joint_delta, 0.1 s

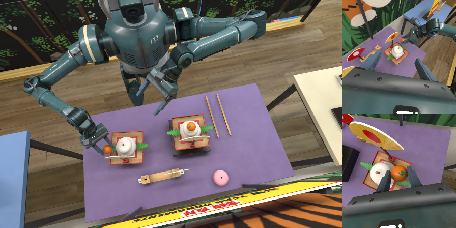R joints 58 68 -54 119 -112 67 23, 494 -260 173, 54 24 -81, 42 -91 1, 43. L joints 130 41 -99 119 -73 41 22, 408 -16 395, 37 -70 -61, -88 -47 1, 92. Torso joints 426. Base. Camera 705 23 1020, -35 5 -94, 21 98 -3

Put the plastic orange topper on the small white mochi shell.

R516499512560520533528496 B500500500
